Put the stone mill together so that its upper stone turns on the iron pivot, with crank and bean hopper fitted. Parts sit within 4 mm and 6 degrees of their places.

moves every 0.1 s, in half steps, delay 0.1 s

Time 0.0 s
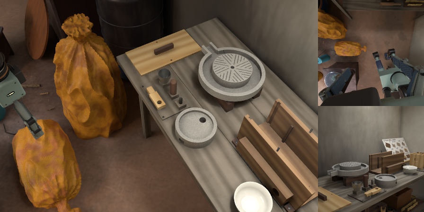C554 R400675373500600499569499428138e374618292

hold
B503500499
B511500497
B523499495
B534499493
B544498490
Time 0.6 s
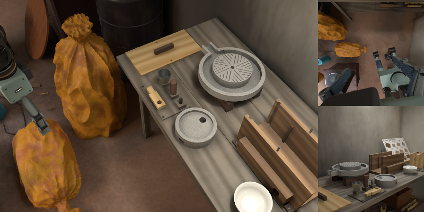C554 R408674379500600499568500427138e380618298

B551498488
B558498486
B562498485
B566497485
B566497485
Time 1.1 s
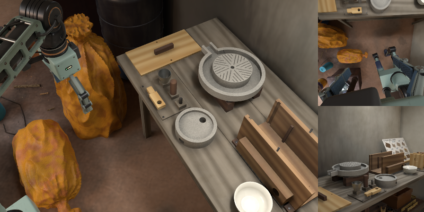C554 R437674398500600499564500423138e406618318

B563497485
B560498486
B555498487
B547498489
B538499491
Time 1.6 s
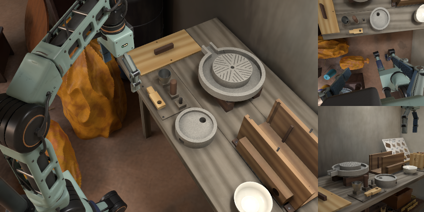C554 R467675415500600499560500420138e432618337

B529499493
B518499496
B508500498
B508504496
B518511490
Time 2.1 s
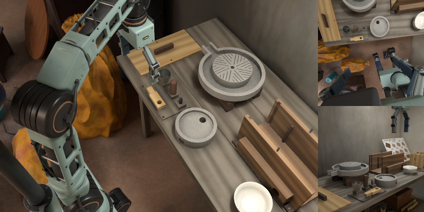C554 R476674419500600499559500419138e439618343

B532518484
B543523479
B550525476
B552526474
B547524476
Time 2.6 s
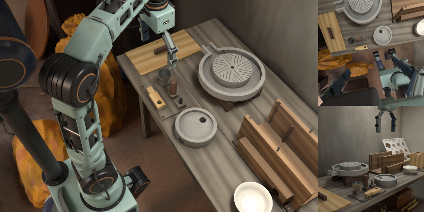C554 R496675439500600499552500415138e452618365

B541521479
B530516485
B516509492
hold
hold
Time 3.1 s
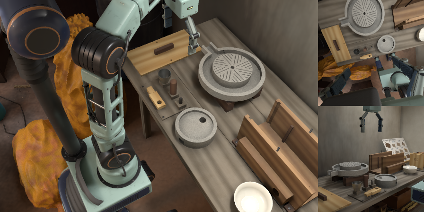C554 R508675450499600499548499412138e461618378

hold
hold
hold
hold
R502526499500512500460
R504556501500524500460
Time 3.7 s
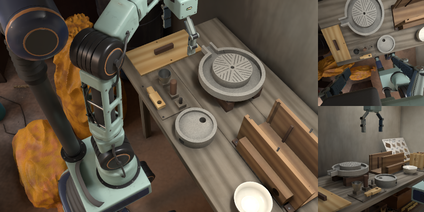C554 R507675449500600499547500412138e460618377

R508572499500530500460
R508578498500532500460
R508580498502534499460
R508582499502536499460
R508582499502536499462
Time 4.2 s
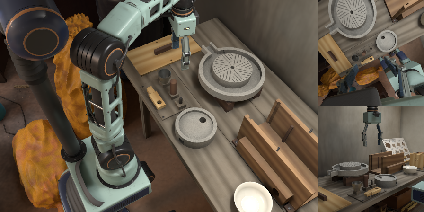C554 R509696449499600499518500402081e461618378

R506582500500536500500
R506580500500536500500
R508582499502534499500
R506582498502530499500
R504586499500524500500
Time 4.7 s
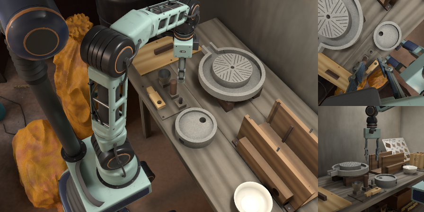C554 R512719449499600500485500401050e468619381

R504592499500514500500
R502596499
R498586501
R498570501
R499558498
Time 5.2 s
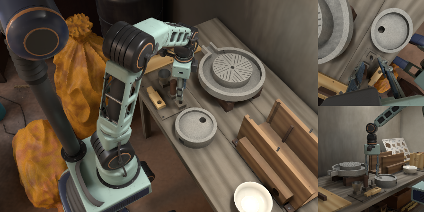C554 R512743449499600499476499403050e479622388

R500546500
R498526501
R500508500
R500500500
hold
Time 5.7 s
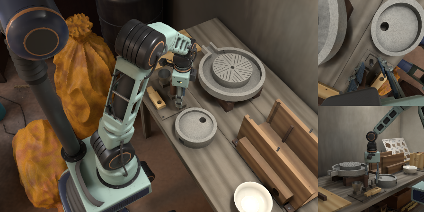C554 R512751449499600500476500403050e482624390

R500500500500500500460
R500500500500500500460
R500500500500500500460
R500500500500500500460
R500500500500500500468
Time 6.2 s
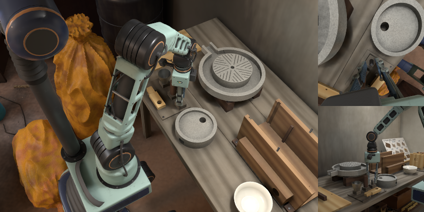C554 R512751449499600500476500403019e482624390

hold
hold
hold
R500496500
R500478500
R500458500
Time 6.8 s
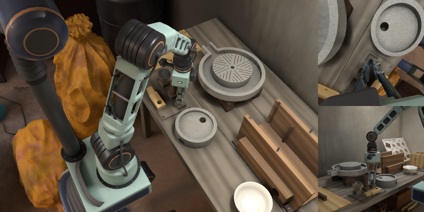C554 R512750449499600500476500403013e481623389

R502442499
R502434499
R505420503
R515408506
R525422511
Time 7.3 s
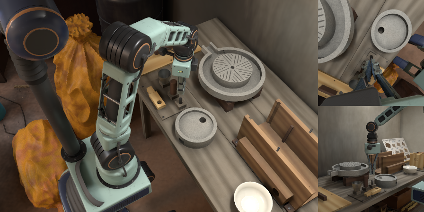C554 R513732449500600500476500403000e472620383

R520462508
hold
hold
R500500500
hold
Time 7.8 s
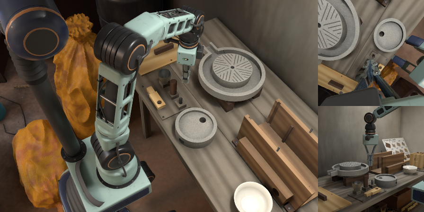C554 R516724450499600500476500403000e472620383

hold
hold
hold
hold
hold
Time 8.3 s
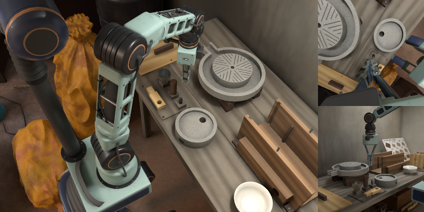C554 R516724450499600500476500403000e472620383

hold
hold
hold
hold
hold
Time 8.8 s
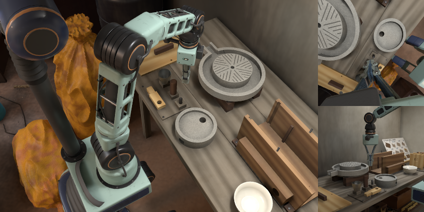C554 R516724450499600500476500403000e472620383

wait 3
R495522497500500500540
R492546494500500500540
R489558493500500500540
R489560493502500499538
R490560495
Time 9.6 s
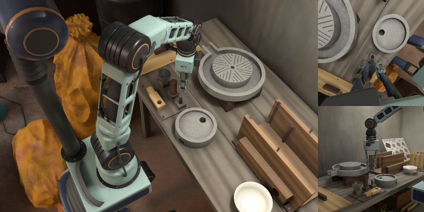C554 R514735449499600500476500403035e475621385

R492556496
R497550497
R499546498
R500542500
R500536500
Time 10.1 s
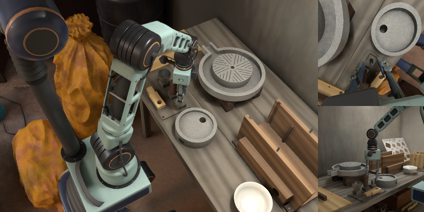C554 R513749448499600500476500403046e481623389

R498522501
hold
hold
hold
R500500500500500500460
R500500500500500500460
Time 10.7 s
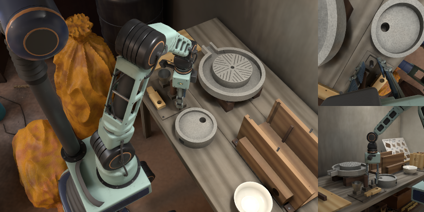C554 R513752448500600501476500403046e482624391

R500500500500500500460
R500500500500500500461
hold
hold
hold
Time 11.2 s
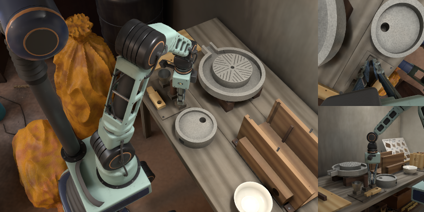C554 R513752448500600501476500403014e482624391

hold
R500490500
R501472502
R503458501
R500454500
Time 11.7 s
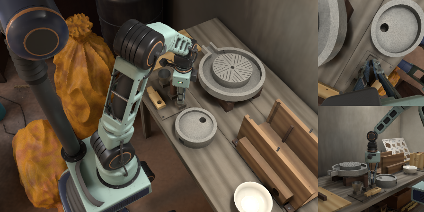C554 R513748448500600500476500403013e480623389

R502440499
R502420499
R515408506
R530406513
R553418527498500501500
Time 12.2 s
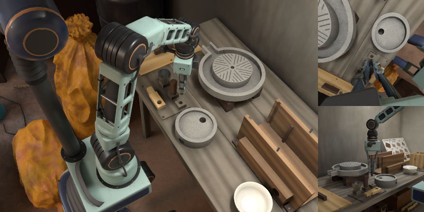C554 R515728449500600501476501403013e471620383

R576442538
R593470546
R598490548
R600500549
R600504549e582548545
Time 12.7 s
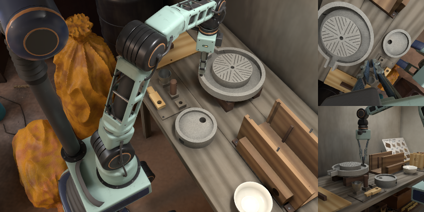C554 R537716460499600500476500403013e490628393

R600504549e580556545
R598504548e573562550
R583510542
R561520533
R534518520
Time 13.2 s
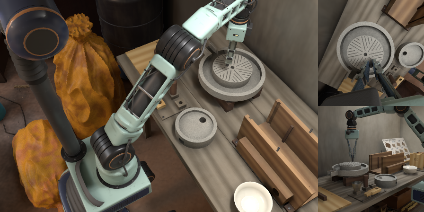C554 R562718472498600500476500403013e508644406

R513508506
hold
R499498498499500498500
hold
hold
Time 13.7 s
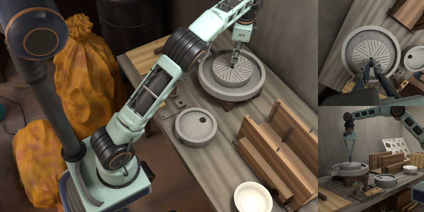C554 R565720474500600500476500403013e509645407

R501510502
R501520502
R501526502
R500524500
R500524500
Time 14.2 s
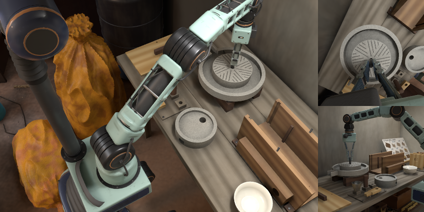C554 R565724474500600500476500403013e510646408

R500524500
R500524500
R500522500
hold
R500508500
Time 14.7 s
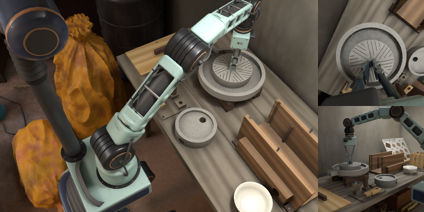C554 R565729474500600500476500403013e510646408

hold
hold
R500508500500500500540
R500508500500500500540
R500508500500500500540
R500508500500500500540
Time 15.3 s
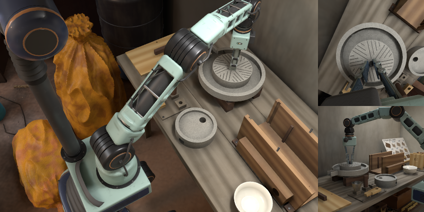C554 R565730474500600500476500403031e510646408

R500508500500500500540
R500504500500500500540
R500502500500500500540
R500502500500500500539
hold
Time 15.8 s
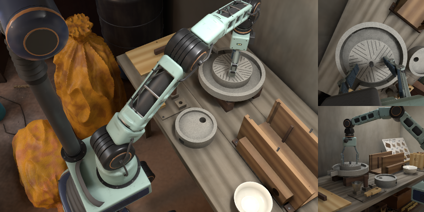C554 R565730474500600500476500403105e510646408

hold
hold
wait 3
R500498500
hold
hold
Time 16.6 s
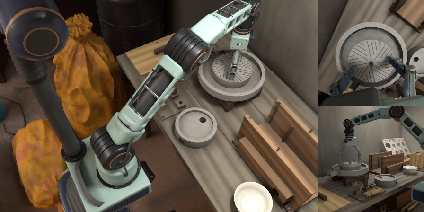C554 R565730474500600500476500403119e510646408

hold
R500490500
R500472500
R492460490501504502500
R480460471502512506500
R464472449502516508500
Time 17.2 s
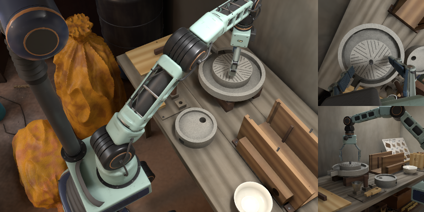C554 R564724473499600501474501404119e508643405

R449490428503518510500
R441506416503520510500
R441514414503518510500
R441514414501518510500
R441514414501518508500
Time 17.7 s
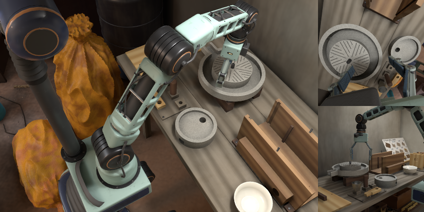C554 R549724452492600505457501410119e494628388

R439514415502518508500
R438514413503518510500
R439516410503518510500
R441518414503518510500
R443530422503518510500
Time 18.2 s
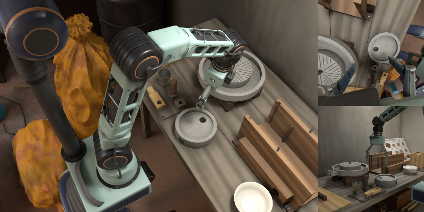C554 R532728428487598511442501419119e475620377

R449550428505520509500
R464568447505520509500
R479580469504518507500
R492576488502512506500
R496560495501506502500
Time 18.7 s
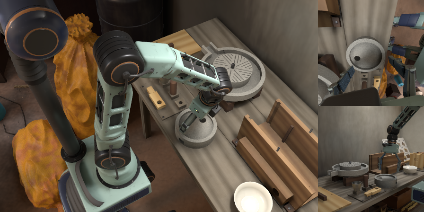C554 R522745414482597519428501430119e476620375

R498538501
R498516501
hold
hold
R499504503498500501500
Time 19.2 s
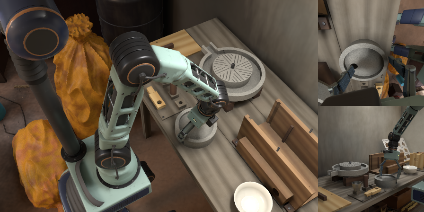C554 R522752414482596520427500432119e479621376

R497512505
R499518504
R500520500e522506495
R501516497
R505512496
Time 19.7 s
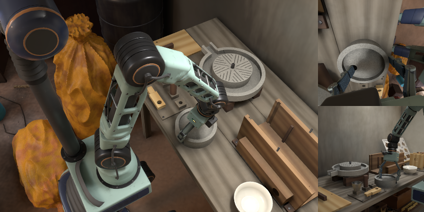C554 R521756415482596519427500431119e484622375

R505508496494500496500
R503508497489500491500
R502512499483502487500
R500516500480502483500
R497520499480500483500
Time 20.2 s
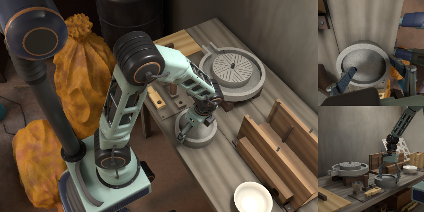C554 R522757415491599511427501431121e480621378

R495520497481500487500
R495516497485500494500
hold
hold
R497510497497498505507
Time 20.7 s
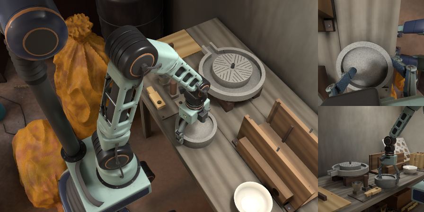C554 R522759415502600501427502432121e478621381

hold
R495508497
R495504497
R495490497
R497476497
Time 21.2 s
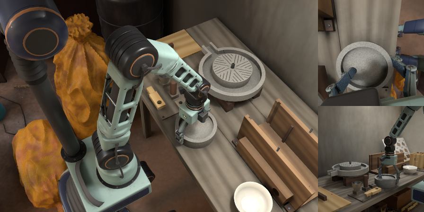C554 R522759415501600501427502432120e478621381

R499470498502500508500
R502472499509500510500
R502482499515500514500
R501490497519500519500
R501492497519500519500
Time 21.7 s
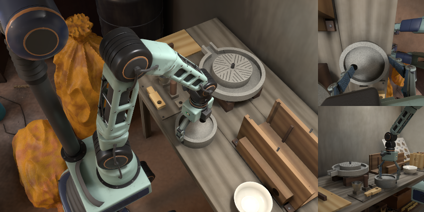C554 R521753415491599509427499431119e477620377

R501494497516500516500
R500496500509500510500
hold
hold
hold
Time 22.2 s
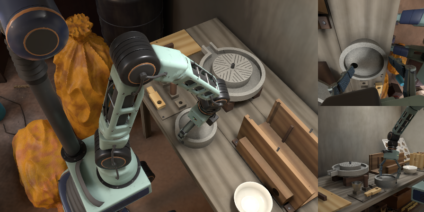C554 R521751415481596519427499431119e480621376

R499508498
R497516499502500499500
R498522501
R500520500
R501516497
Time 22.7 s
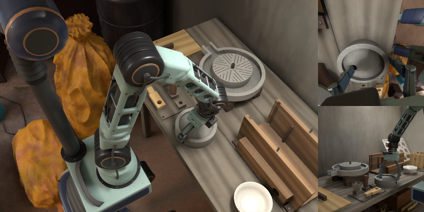C554 R521756415481596520427500431119e483622376

R503510497
R505510496494500496500
R503510497489502491500
R502514499483502487500
R500518500477502482500
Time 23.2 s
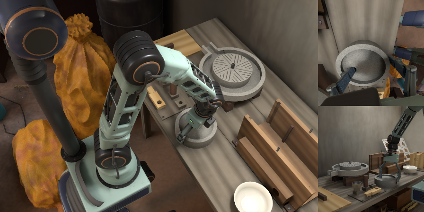C554 R521757415489598514428501431121e481621378

R497520499478502484500
R495520497479500488506
R495516497
hold
R497506499
